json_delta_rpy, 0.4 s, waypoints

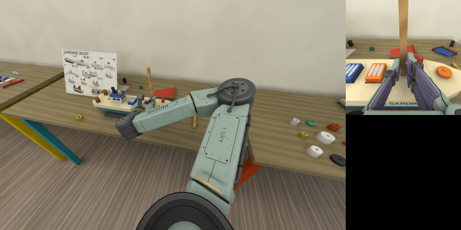R 720 235 934, 97 1 -24, 1 -100 -1, 11. Base. Head 12 44. Camera 235 17 1333, 70 15 -69, 21 -98 0

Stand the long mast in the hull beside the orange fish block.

{"arm": {"position": {"x": 1.2, "y": -0.8, "z": -2.0}, "rotation": {"roll": 0.1, "pitch": 1.1, "yaw": -0.2}, "grip": 0.18}, "base": {"forward": 0.2, "left": 0.2, "turn_left": 0.0}}
